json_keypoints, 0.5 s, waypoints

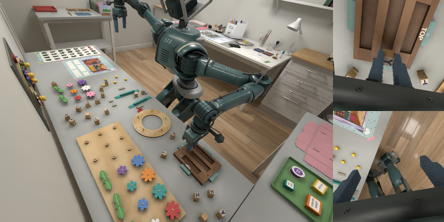R 331 -331 282, 0 -1 -100, -51 -86 1, 110. L 136 545 58, 0 0 -100, 93 38 0, 17. Base. Camera 423 861 598, -31 -68 -66, -94 30 13
{"right": {"points": [331.2, -330.5, 402.5, 363.8, -275.1, 282.1, 297.7, -387.1, 282.9]}, "left": {"points": [135.1, 545.0, 177.6, 152.7, 551.7, 57.7, 118.5, 537.9, 57.6]}, "base": [0.0, 0.0, 0.000]}

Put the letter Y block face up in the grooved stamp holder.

{"left": {"points": [130.9, 541.2, 167.8, 145.2, 546.6, 47.8, 117.4, 535.3, 47.7]}}
